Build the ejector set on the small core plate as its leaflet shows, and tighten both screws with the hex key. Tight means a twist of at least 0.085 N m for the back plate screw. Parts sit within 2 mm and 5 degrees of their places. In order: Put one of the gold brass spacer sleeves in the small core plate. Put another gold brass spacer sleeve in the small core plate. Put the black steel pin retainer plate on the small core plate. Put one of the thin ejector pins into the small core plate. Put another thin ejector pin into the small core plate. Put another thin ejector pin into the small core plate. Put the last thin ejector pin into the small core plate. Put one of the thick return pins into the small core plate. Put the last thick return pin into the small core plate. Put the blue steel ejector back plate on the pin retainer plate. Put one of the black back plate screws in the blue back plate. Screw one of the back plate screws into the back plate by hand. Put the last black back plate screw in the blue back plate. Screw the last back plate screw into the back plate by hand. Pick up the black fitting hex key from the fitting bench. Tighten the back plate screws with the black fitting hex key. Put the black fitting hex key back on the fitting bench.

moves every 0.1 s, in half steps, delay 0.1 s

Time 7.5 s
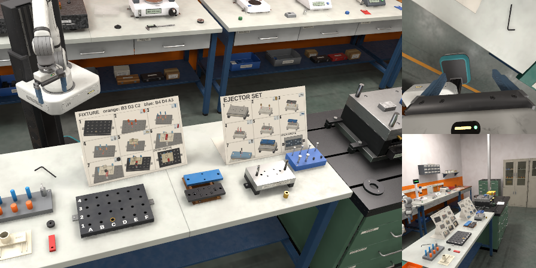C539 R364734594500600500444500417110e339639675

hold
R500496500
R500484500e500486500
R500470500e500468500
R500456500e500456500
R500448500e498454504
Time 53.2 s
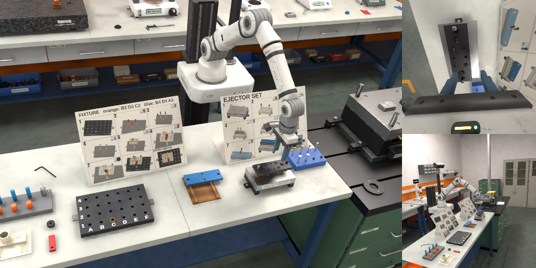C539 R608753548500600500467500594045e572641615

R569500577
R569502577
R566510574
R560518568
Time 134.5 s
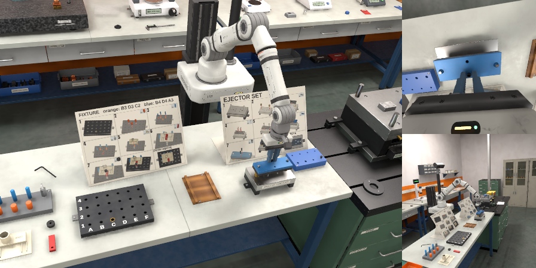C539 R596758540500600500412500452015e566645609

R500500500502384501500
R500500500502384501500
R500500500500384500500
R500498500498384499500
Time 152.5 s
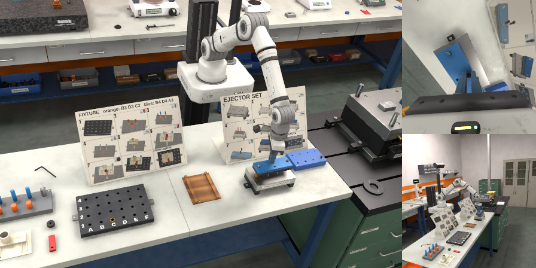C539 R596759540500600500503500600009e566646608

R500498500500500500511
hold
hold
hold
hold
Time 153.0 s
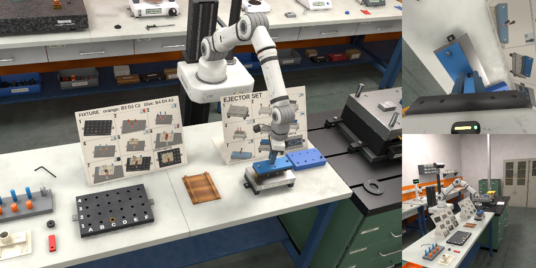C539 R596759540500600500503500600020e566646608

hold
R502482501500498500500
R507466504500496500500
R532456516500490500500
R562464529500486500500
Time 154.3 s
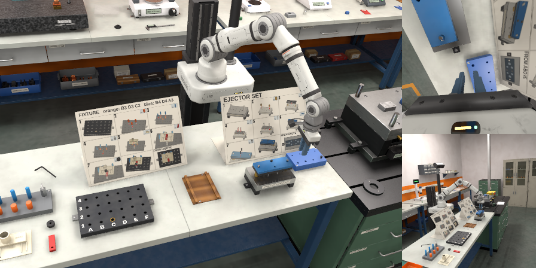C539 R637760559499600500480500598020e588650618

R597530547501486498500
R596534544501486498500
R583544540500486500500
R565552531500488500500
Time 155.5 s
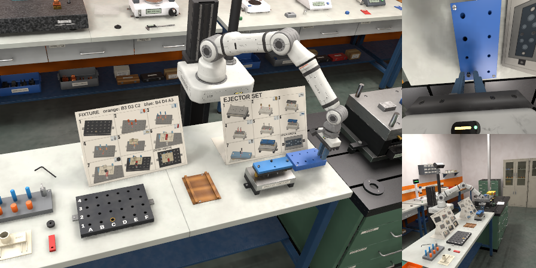C539 R661776571500600500467500594020e603665621

hold
R498500499
hold
hold
R500498500500500500480
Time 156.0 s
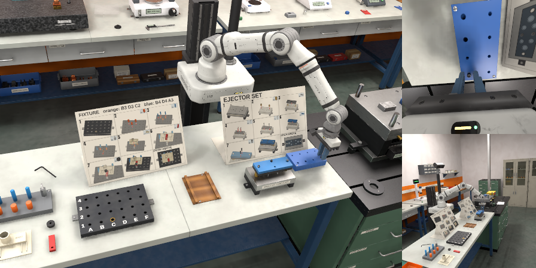C539 R661776571500600500467500594020e603664621

hold
hold
R500500500
hold
hold
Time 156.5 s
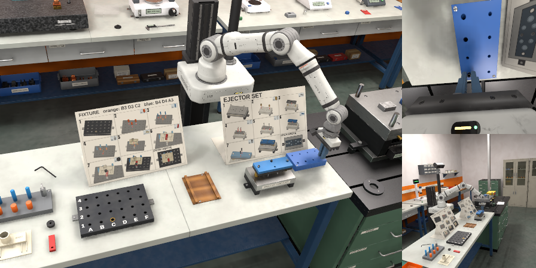C539 R661775570500600500467500594009e603665621

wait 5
R500502500
hold
hold
R500490500
R500474500
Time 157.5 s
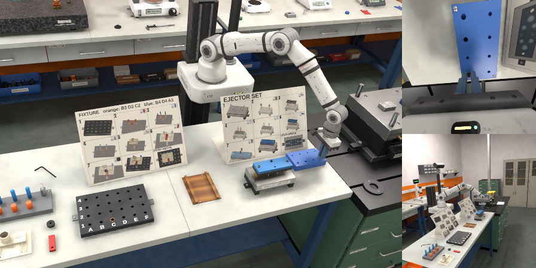C539 R661775570500600500467500594009e603664621

R500448500
R495432497
R470434480
R438448464
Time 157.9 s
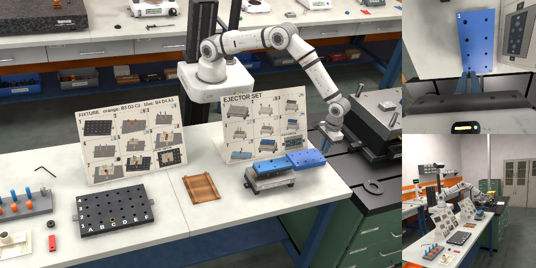C539 R659763569500600500467501594009e599657622

R417462451
R412468449
R412474449
R410474448
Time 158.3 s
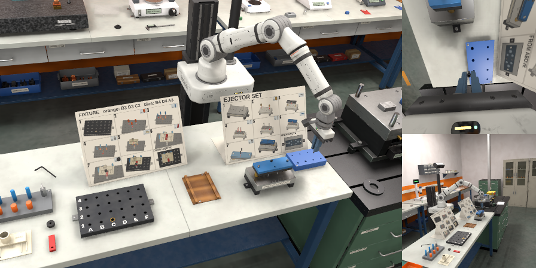C539 R642757559501600500467500594009e589650618

R411474446
R410474448
R410476448
R410474448
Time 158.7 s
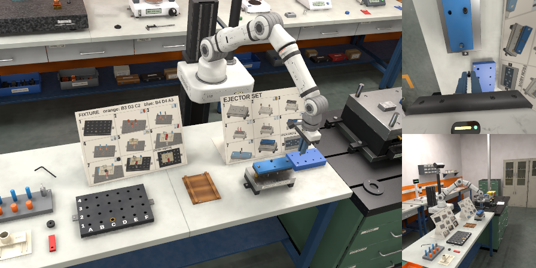C539 R624751547501600500467500594009e579647614

R410474448
R411478446
R415494451
R424514455
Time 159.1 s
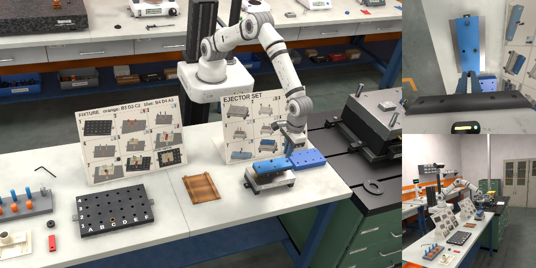C539 R606748536501600500467500594009e569646610

R450528470
R476534486
R494524499
hold
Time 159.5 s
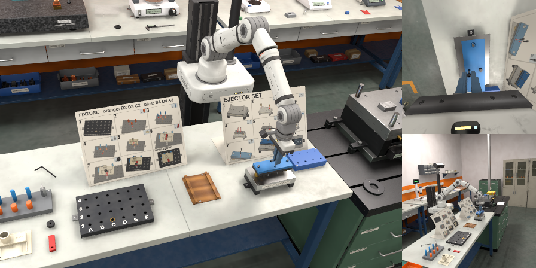C539 R599754532500600500467500594009e567649606

hold
hold
hold
R500500500
R500502500
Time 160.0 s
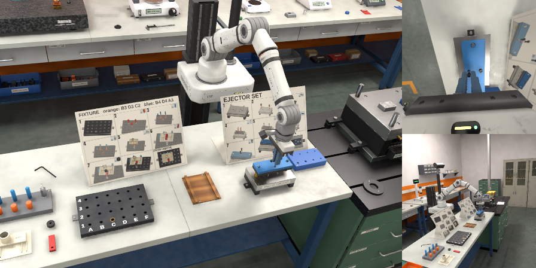C539 R599753532500600500467500594009e567649606

R500506500
R502508501
R502508501
R500510500
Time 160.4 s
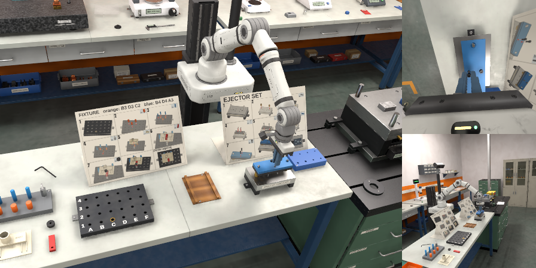C539 R599755532500600500467500594009e567649606

R500510500
R500510500
R500508500
R499510502
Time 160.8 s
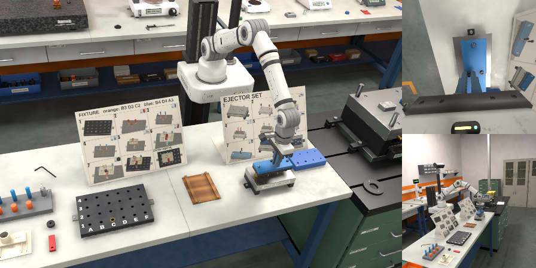C539 R599757532500600500467500594009e567651605

R500508500
R500500500
hold
hold
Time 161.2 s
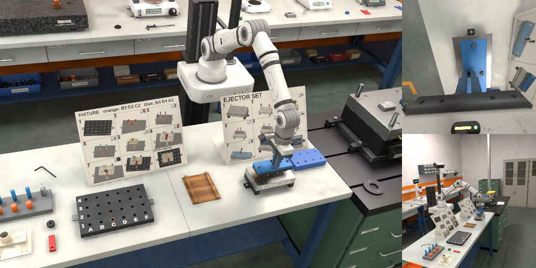C539 R599757532500600500467500594009e567651605

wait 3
R500500500500534500500
R500500500500570500500
R500500500500588500500
R500500500500590500500
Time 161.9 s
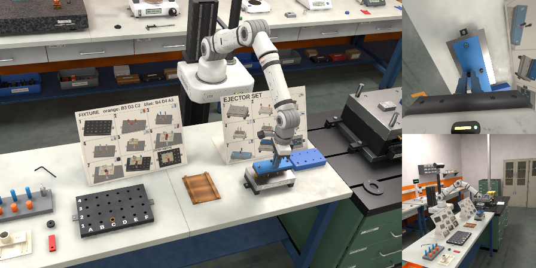C539 R599758532500600500505500600009e567651605

R500500500500590500500
R500500500500590500500
R500500500500588500500
R500498500500584500500
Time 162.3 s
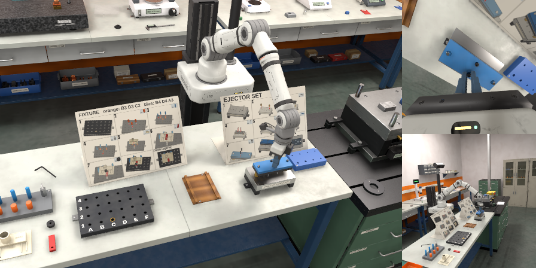C539 R599758532500600500563500577009e567651605

R500498500500554500500
R500498500500522500500
hold
hold
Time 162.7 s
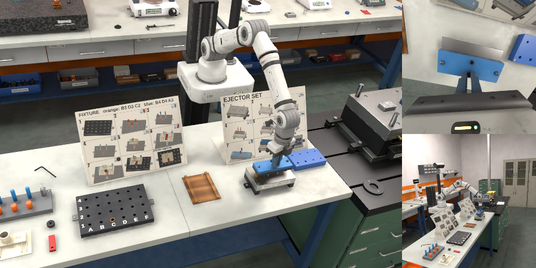C539 R599758532500600500580500560009e567651605

R500498500500500500510
R500498500500500500506
hold
hold
R500500500500492500500
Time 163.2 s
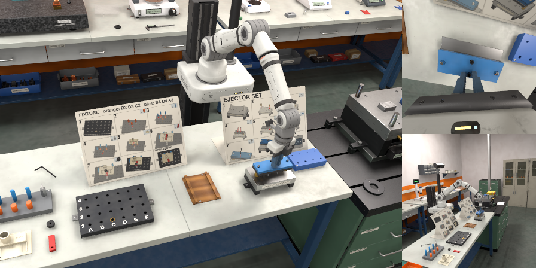C539 R599757532500600500580500560015e567651605

R500500500500454500500
R500500500500412500500
R500500500500388500500
R499500502500382500500
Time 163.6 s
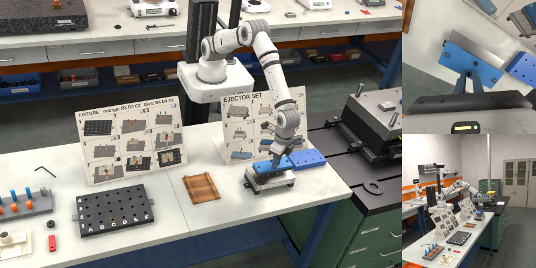C539 R599757532500600500541500591015e567651605

R499500502500382500500
R500500500500384500500
R500500500500384500500
R500500500500382500500
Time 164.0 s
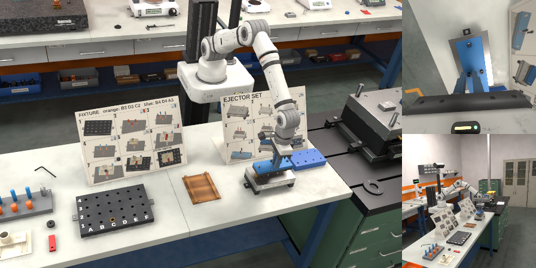C539 R599758532500600500460500592015e567651605

R500498500500382500500
R500498500500384500500
R500500500500384500500
R499500502500382500500
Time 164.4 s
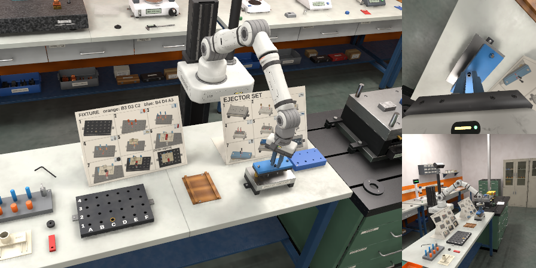C539 R599757532500600500405500533015e567651605

R497500501500382500500
R498498499500382500500
R500500500500384500500
R500500500500384500500
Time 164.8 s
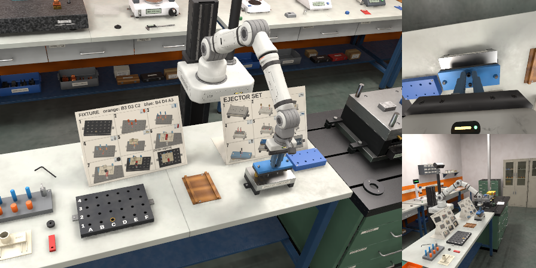C539 R599757532500600500412500452015e567651605

R500500500499382502500
R500498500499382502500
R502498501500384500500
R500498500500384500500
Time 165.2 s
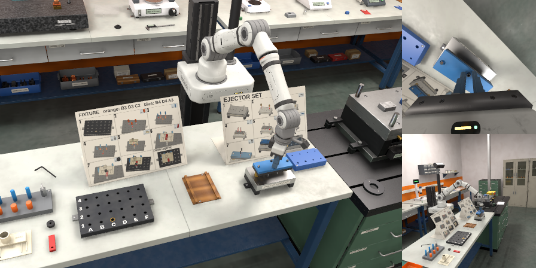C539 R599757532500600500476500403015e567651605

R500500500500382500500
R499500502500382500500
R500500500500384500500
R500500500500384500500
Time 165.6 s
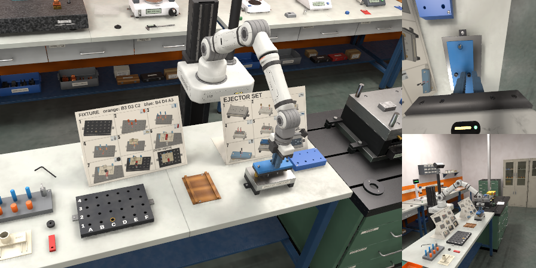C539 R599757532500600500555500417015e567651605

R500500500500382500500
R500500500500382500500
R500498500500384500500
R499498502500392500500
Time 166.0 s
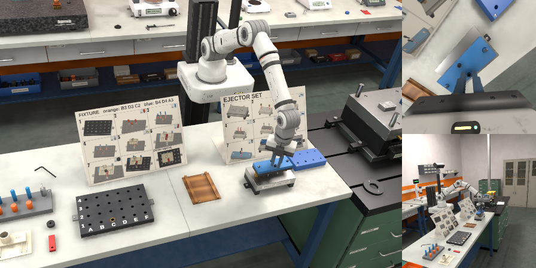C539 R599758532500600500599500484015e567651605

R499500502500428500500
hold
hold
hold
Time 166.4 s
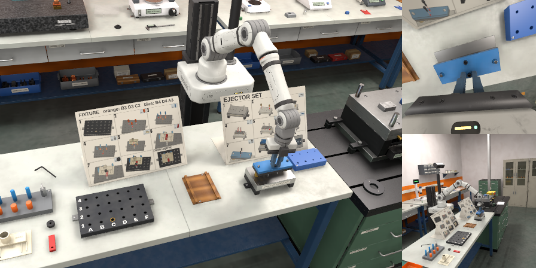C539 R599758532500600500599500516015e567651605

R500500500500500500493
hold
hold
hold
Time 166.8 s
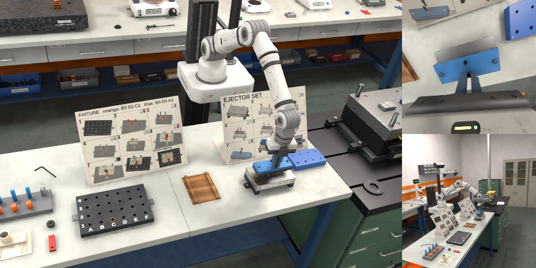C539 R599758532500600500599500516009e568651605

R500500500500524500500
R500500500500568500500
R500500500500602500500
R500500500498614499500
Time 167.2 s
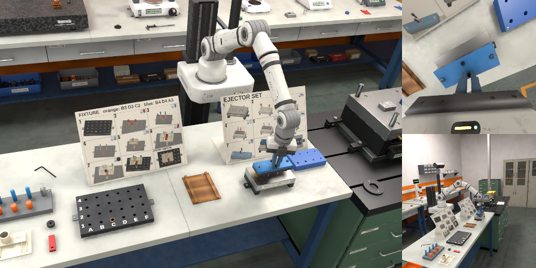C539 R599758532500600500597500476009e568651605

R500500500498616499500
R498498499500616500500
R498498499500616500500
R498498499500616500500
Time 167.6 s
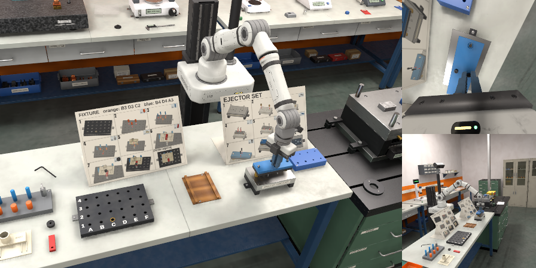C539 R599758532500600500549500413009e567651605

R498498499500616500500
R498498499500614500500
R500498500500614500500
R500498500500616500500
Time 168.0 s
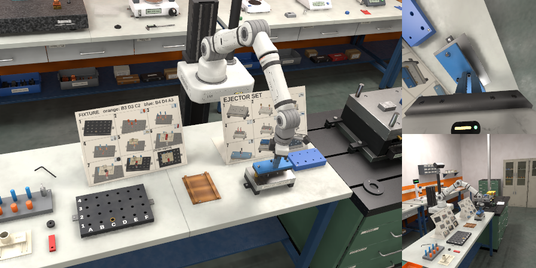C539 R599758532500600500470500405009e567651605

R500498500500616500500
R500498500500616500500
R500498500500616500500
R500498500500616500500
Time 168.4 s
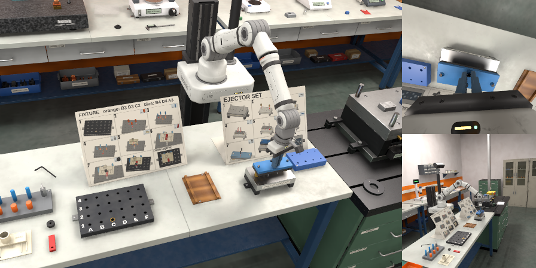C539 R599758532500600500410500457009e568651605

R500498500500614500500
R500498500500614500500
R500498500500616500500
R500498500500616500500
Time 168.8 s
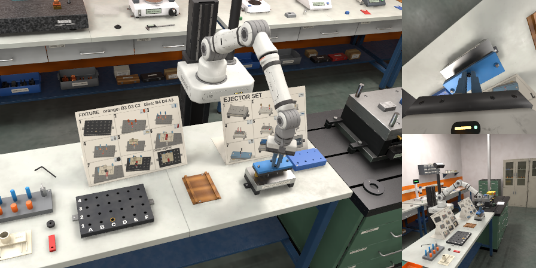C539 R599758532500600500407500536009e568651605

R500498500500616500500
R500498500500616500500
R500498500500616500500
R500498500500616500500
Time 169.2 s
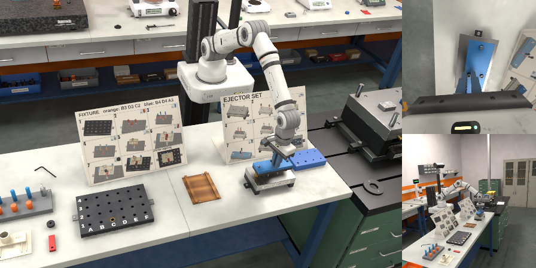C539 R599758532500600501463499593009e567651605

R500498500500590500500
R500498500498548499500
hold
hold
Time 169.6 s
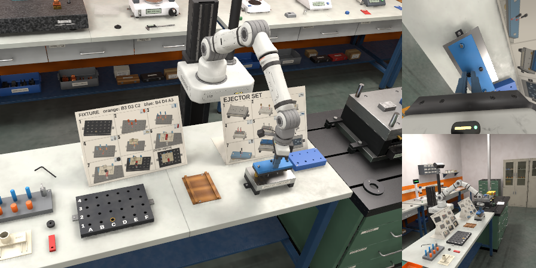C539 R599758532500600500504500600009e567651605

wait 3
R500496500
hold
hold
R500496500500500500506
hold
hold
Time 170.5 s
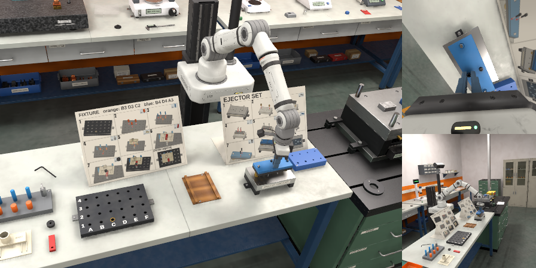C539 R599758532500600500503500600011e567651605

hold
R499500502500476500500
R499500502500432500500
R500500500500398500500
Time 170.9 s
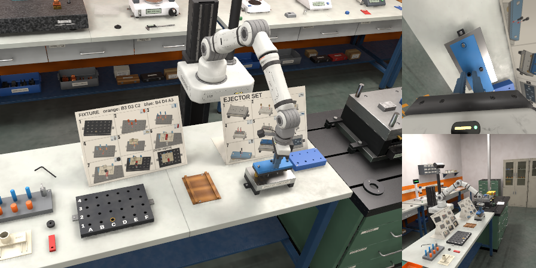C539 R599757532500600500483500599015e567651605

R500500500500386500500
R500500500500384500500
R499500502500384500500
R499498502500384500500
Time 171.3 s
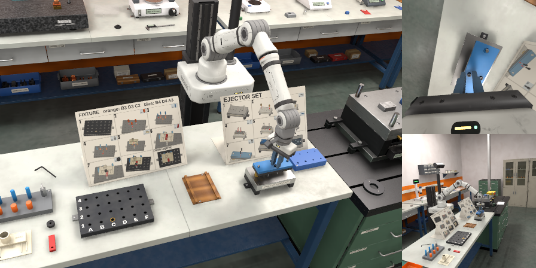C539 R599757532500600500417500555015e567651605

R500500500500384500500
R500500500500384500500
R500500500500386500500
R500498500500386500500
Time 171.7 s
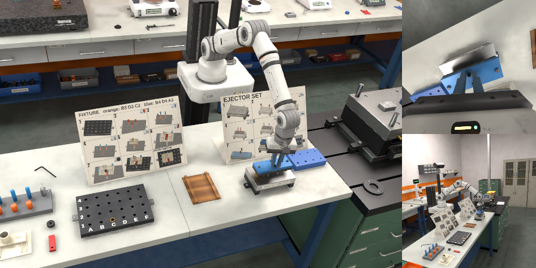C539 R599757532500600500403500477015e567651605

R500498500500384500500
R500500500500384500500
R500500500500384500500
R499500502500384500500
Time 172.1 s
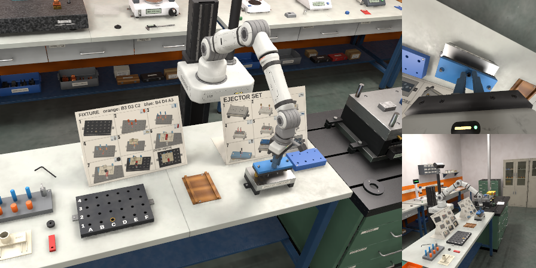C539 R599757532500600500450500413015e567651605

R499500502498384499500
R500498500498386499500
R500498500500386500500
R500500500500384500500
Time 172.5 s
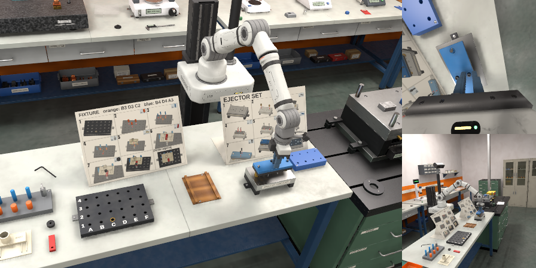C539 R599757532500600500529500404015e567651605

R500500500500384500500
R498498499500384500500
R500498500500384500500
R500500500500384500500
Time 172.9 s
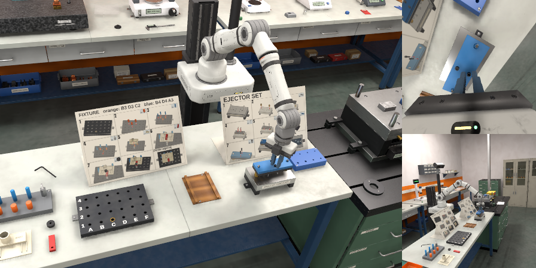C539 R599757532500600500590500456015e567651605

R500500500498386499500
R499500502498410499500
R499500502500452500500
hold
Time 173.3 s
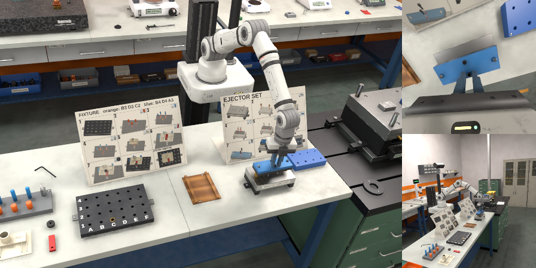C539 R599757532500600500599500516015e567651605

hold
R500500500
R500500500500500500493
hold
hold
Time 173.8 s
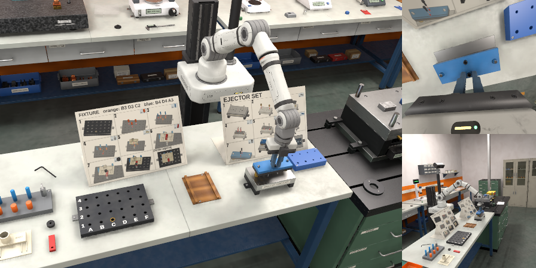C539 R599758532500600500599500516013e567651605

hold
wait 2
R500498500500526500500
R500498500500568500500
R500498500500602500500
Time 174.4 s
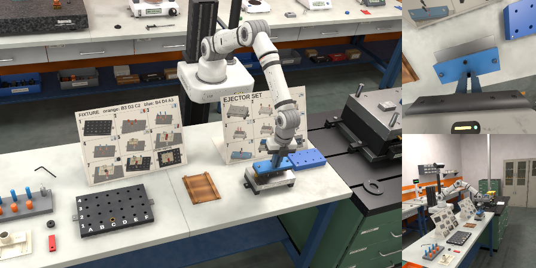C539 R599758532500600500600500504009e567651605

R500498500500614500500
R500498500500616500500
R500498500500616500500
R500498500500616500500
